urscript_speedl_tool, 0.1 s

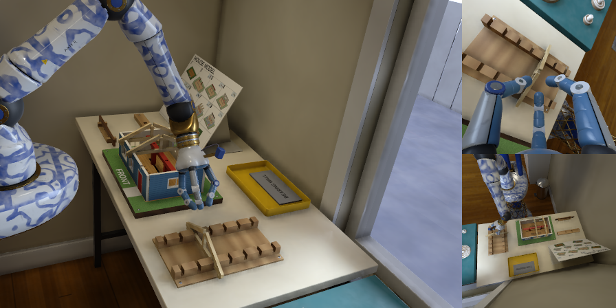R 4 650 971, 31 82 -49, -86 2 -52, 27, tips 0 -22 146, 18 11 146, -18 10 147. Base. Camera 764, 6 46 89, 99 -13 0

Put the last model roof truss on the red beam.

speedl(in_tool([-0.036, -0.003, 0.088, -0.11, -0.02, 0.05]), a=5)
rq_move(208)
set_thumb([0.000, 0.000, 0.000])
set_index([0.000, 0.000, 0.000])
set_middle([0.000, 0.000, 0.000])
set_base([0.000, 0.000, 0.00])
